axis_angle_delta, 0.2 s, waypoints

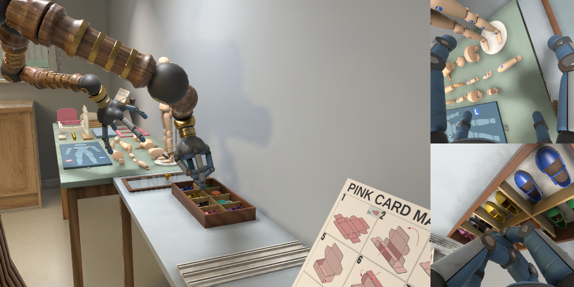R 645 -4 62, 12 -40 -91, 99 6 11, 0, tips 0 35 114, -9 -1 159, 0 -8 138, -20 0 179. L 447 467 180, 52 35 -78, 45 -89 -10, 195, tips 0 110 179, 110 0 179, 0 -110 179, -110 0 179. Base. Camera 278 -1301 500, 30 93 -21, 95 -31 0

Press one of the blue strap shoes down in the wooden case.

right position: -0.3 0.3 1.4; rotation: -0.04 0.46 0.89 6.8; thumb: 0.0 -0.1 0.6; index: -1.1 0.0 -1.2; middle: 0.0 -0.7 -1.0; ring: -0.1 0.0 0.1
left position: 0.0 0.0 0.0; rotation: 0.20 0.83 -0.53 0.3
base: 0.0 0.0 0.0
